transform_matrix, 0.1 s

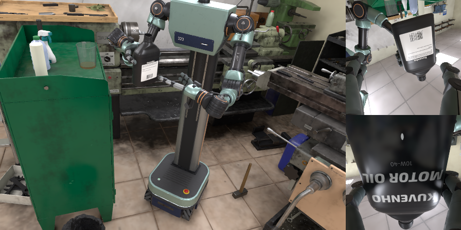R 525 -58 1375, 37 92 -10, -93 37 4, 110, tips 0 -64 145, 12 63 147, -12 63 147. L 515 70 1318, -25 -96 14, 95 -21 24, 126, tips 0 75 145, 12 -74 147, -12 -74 147. Camera 1430 471 1776, -78 -32 -54, -44 89 10
right matrix: -0.077 -0.927 0.367 0.525 -0.076 0.372 0.925 -0.058 -0.994 0.043 -0.099 1.375; gripper: 0.110; thumb: 0.000 -0.064 0.145; index: 0.012 0.063 0.147; middle: -0.012 0.063 0.147
left matrix: 0.202 0.947 -0.251 0.515 -0.197 -0.212 -0.957 0.070 -0.959 0.242 0.144 1.318; gripper: 0.126; thumb: 0.000 0.075 0.145; index: 0.012 -0.074 0.147; middle: -0.012 -0.074 0.147

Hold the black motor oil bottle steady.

right matrix: 0.100 -0.962 0.253 0.502 0.001 0.254 0.967 -0.028 -0.995 -0.096 0.026 1.384; gripper: 0.095; thumb: 0.000 -0.029 0.146; index: 0.012 0.034 0.148; middle: -0.012 0.034 0.148
left matrix: 0.118 0.962 -0.247 0.520 -0.212 -0.219 -0.952 0.058 -0.970 0.165 0.178 1.315
